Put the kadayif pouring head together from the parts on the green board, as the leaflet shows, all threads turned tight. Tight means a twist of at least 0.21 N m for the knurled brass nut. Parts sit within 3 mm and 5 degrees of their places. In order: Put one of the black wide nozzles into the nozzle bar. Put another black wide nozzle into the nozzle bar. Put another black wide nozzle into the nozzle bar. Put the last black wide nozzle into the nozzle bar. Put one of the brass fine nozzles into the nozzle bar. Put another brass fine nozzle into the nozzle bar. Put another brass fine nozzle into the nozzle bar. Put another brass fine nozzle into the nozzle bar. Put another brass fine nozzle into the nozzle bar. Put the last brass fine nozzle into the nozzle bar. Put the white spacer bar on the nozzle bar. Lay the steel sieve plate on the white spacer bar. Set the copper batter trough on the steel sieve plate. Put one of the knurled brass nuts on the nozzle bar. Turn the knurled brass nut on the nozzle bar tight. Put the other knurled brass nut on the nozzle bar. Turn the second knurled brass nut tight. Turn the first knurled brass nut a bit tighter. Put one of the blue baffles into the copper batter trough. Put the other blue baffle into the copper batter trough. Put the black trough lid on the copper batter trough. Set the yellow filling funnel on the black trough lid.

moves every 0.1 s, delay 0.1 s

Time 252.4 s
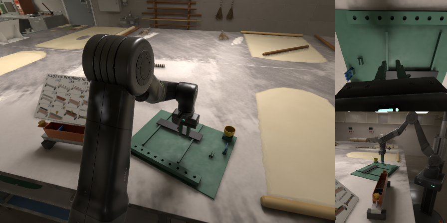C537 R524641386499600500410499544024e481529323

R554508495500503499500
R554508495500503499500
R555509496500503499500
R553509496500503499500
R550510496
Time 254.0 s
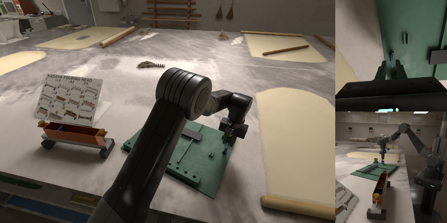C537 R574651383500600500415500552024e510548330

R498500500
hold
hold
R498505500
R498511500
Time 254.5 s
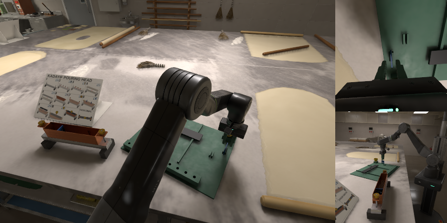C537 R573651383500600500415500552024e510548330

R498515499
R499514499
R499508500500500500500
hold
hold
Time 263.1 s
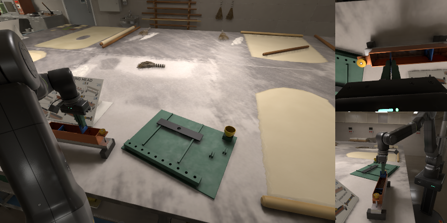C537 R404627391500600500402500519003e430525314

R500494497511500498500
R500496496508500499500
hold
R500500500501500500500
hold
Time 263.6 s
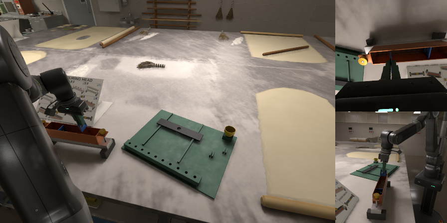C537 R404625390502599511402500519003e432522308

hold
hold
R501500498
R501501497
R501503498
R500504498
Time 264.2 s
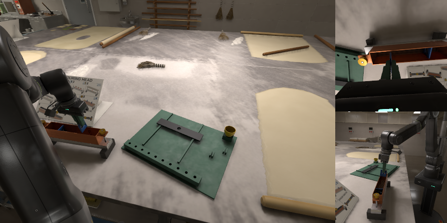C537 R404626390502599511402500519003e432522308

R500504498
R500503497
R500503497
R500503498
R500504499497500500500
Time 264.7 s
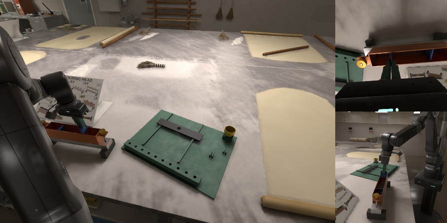C537 R404628390502599512402500519003e431522309

R501504500494500501500
R501505500493500501500
R501504500494500501500
R501504500495500501500
R501504500496500501500
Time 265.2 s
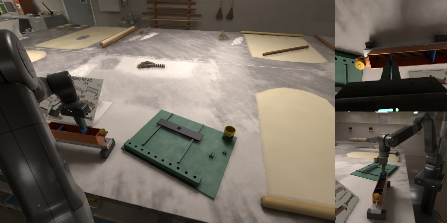C537 R404631390500600502402500519003e430525313

R500504500
R500503499
hold
hold
hold
R500514500
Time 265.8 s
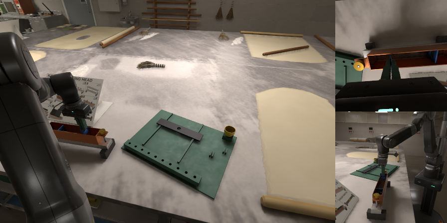C537 R404632391500600499402501519003e429526316

R500527500
R499524500
R499512500
R499504499
hold
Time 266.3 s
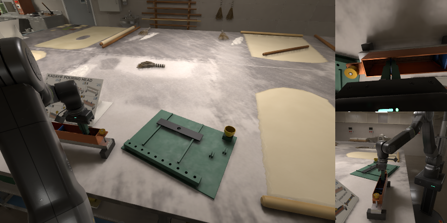C537 R404641391500600499402501519003e427529319

R499500499
hold
R500499499500500500500
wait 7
R500499499500500500515
hold
hold
hold
hold
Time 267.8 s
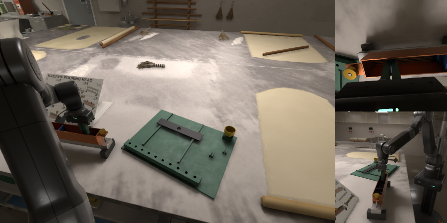C537 R404642391501600499402501519015e427529320

R500494499
R500486499501500501500
R500475499
R500464499500500500540
R508466500500499500540
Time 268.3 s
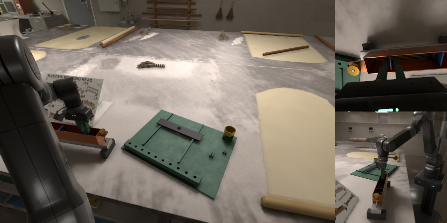C537 R404636391500600500402500519018e429527317

R521477503500496500540
R536489506500492500540
R546497508500488500536
R553502509500486500500
R555504509500485499500
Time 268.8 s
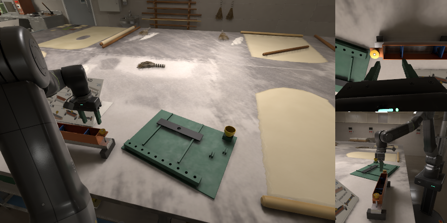C537 R418626394500600499400500508058e437524314

R554505509500485499500
R554506509500485500500
R554508509500485500500
R554508509501485499500
R553508509501485499500
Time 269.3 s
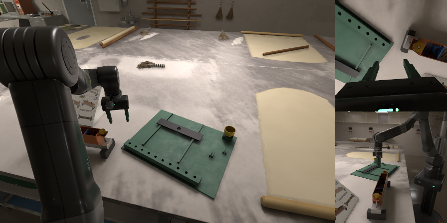C537 R447629399499600499402499480066e448524319

R553508509500485500500
R553509509500485500500
R553510509500485499500
R553510509501484499500
R553510509501485499500
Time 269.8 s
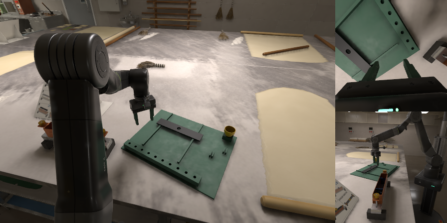C537 R476634405500600499412499453066e459529327

R553510509500485499500
R553511509500485500500
R553512509500485500500
R552512509501485499500
R550513508501485499500
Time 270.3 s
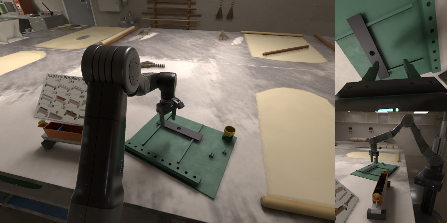C537 R505641410500600499429499430066e473537336

R548513508500486500500
R539512506500489500500
R526511504501492499500
R513507502501496499500
hold
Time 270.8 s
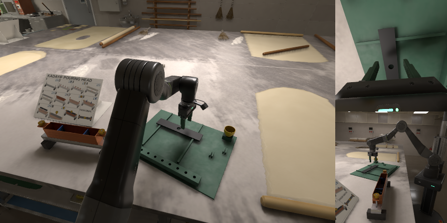C537 R527648414500600499447500415066e485547343

hold
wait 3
R499499499
hold
hold
R498500500
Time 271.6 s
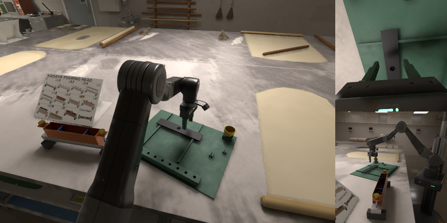C537 R528649415501600500447500415066e486548343

R495503502
R491506504
R486512507
R482517509
R481521510
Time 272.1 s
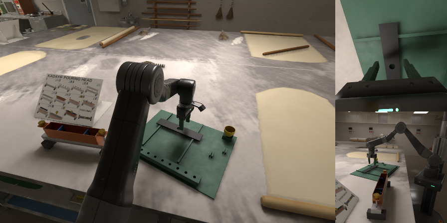C537 R524653417501600500447500415066e484549345

R482522509500499500500
R488519505
R494514503
R498507500
R499502499
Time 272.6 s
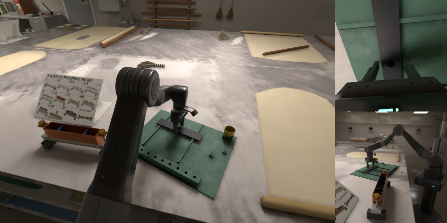C537 R517663421501600499448500415066e481555351

hold
R500499499500500500460
R500498499500500500460
R500499499500500500460
R500499499500500500460
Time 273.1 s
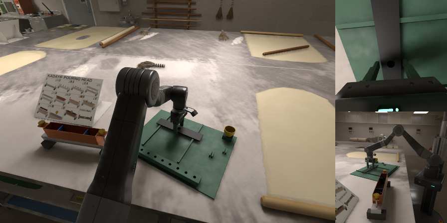C537 R517663421501600499448500415053e481555351

R500499499500500500490
R500499499500500500490
R500499499500500500490
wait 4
R499491499
R498481499
R493469499
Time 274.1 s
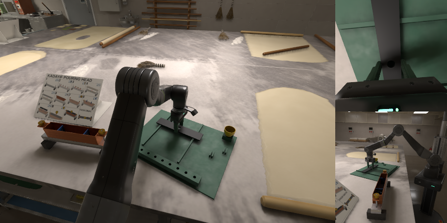C537 R517661421500600499448500415052e481555350

R485461499500499500500
R472460499500497500500
R461465499500496500500
R454471498500496500500
R451475498500496500500
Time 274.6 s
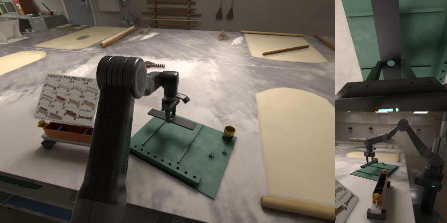C537 R504642421501600500452500412052e474545344

R449478498500497501500
R449480498500497501500
R449482497500496500500
R448483496500496500500
R447485496500496500500
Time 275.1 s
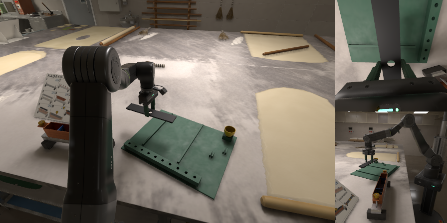C537 R476632420501600500458500409052e460537338

R447486495500496501500
R447487495500496501500
R448487494500497500500
R447489494500497500500
R447490493500496500500
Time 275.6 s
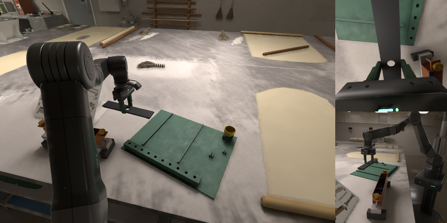C537 R447625419501600499464500407052e448533332

R447492491500496501500
R447492491500496501500
R447494490500496500500
R447496488500496500500
R448498485500497500500
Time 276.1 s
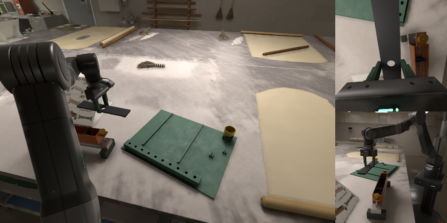C537 R419622414501600499471500404052e435533329

R449500483500497501500
R450504480500496501500
R453508476500496500500
R463515471500496500500
R474519468500497500500
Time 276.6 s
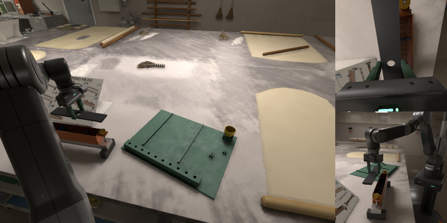C537 R392625404501600499478500403052e424534324

R487516473500498501500
R496511481500498501500
R501506490
hold
hold
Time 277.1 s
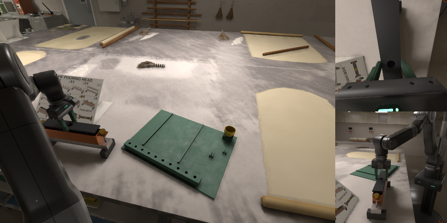C537 R387632394500600499481500402052e421532319

hold
hold
hold
R501499499
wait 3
R501502499500500499500
R501506499
R500508499
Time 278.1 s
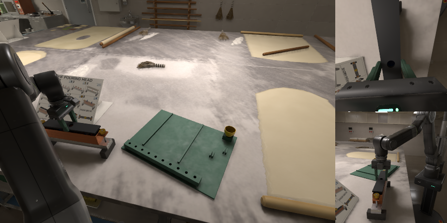C537 R387633394501600499481499402052e421532319

R500506499
hold
R501500498
hold
hold
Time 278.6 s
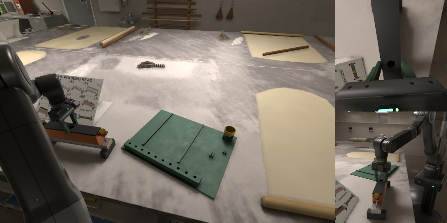C537 R387636394501600499481500402052e420533320

R500499499500500499514
hold
hold
hold
R501498499
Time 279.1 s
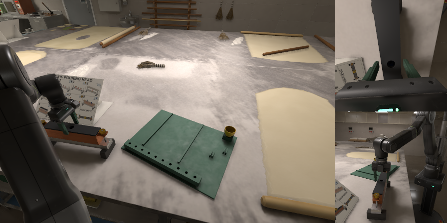C537 R387636394502600499481500402066e420533320

R502492499
R506485500500501500508
R519482501500504500500
R535483501500506500500
R546488502500508500500
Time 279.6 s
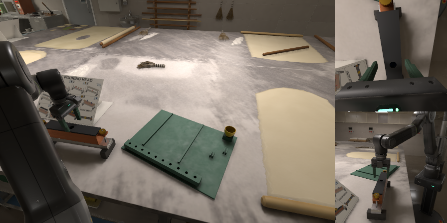C537 R393630395502600499477500403074e423531319

R552493502500510500500
R553496503500511500500
R554497502500510500500
R554499502500510500500
R554500502501510500500
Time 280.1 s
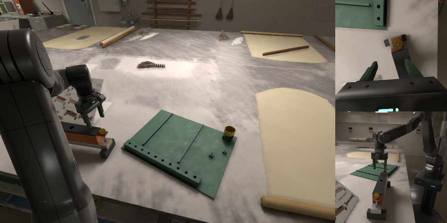C537 R421627397501600499460499408074e436525317

R553500502501510500500
R553501502500510499500
R553501503500511499500
R553502502500511500500
R554502502500510500500
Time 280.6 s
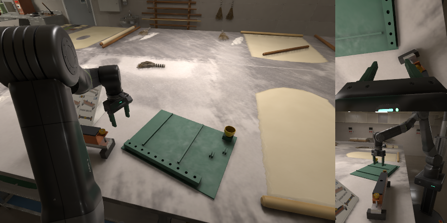C537 R450628399500600499443500418074e447524318

R554503502500510499500
R553503502500510499500
R553503502500510500500
R553503502501510500500
R553504503501510499500
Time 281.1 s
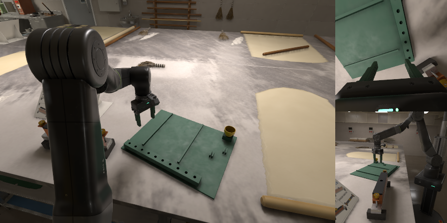C537 R479630400500600499428499430074e459525322

R553504503500510499500
R553505502500511500500
R553505502500511500500
R553505502500510499500
R552505503500510499500
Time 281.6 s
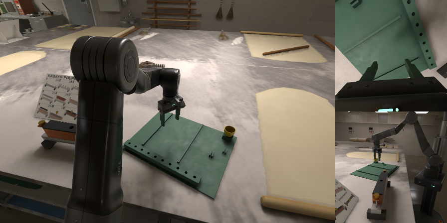C537 R508633402500600499416499446074e472530327

R552505503501510499500
R553505503501510499500
R553506502500510500500
R552506502500510500500
R552507502500510499500
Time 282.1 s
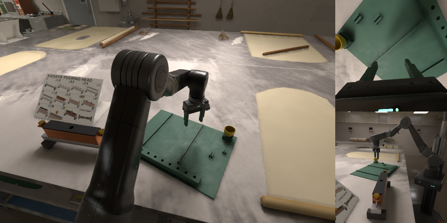C537 R537636404500600499407499463074e487539334

R552506503501511499500
R553507503501511500500
R553508503500510500500
R552508503500510499500
R548508502500510499500
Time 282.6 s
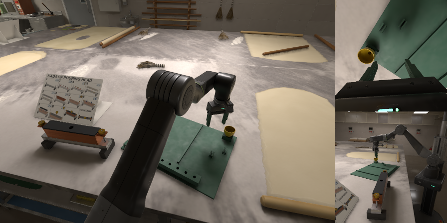C537 R565640406499600499402499482074e503553340

R544508502500509500500
R533509501501506500500
R521507501501504499500
R508503500
hold
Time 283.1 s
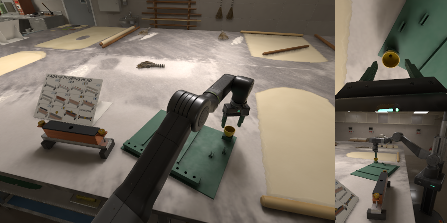C537 R583644407500600500400500494074e516571344

hold
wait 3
R498499500
hold
hold
hold
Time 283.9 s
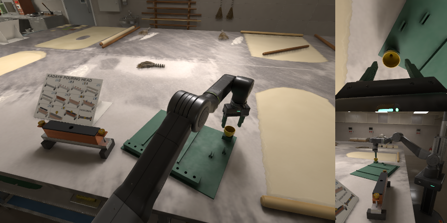C537 R583645407500600500400500494074e516571344

R499508500
R498517500
R498521500
R499518500
R499510499
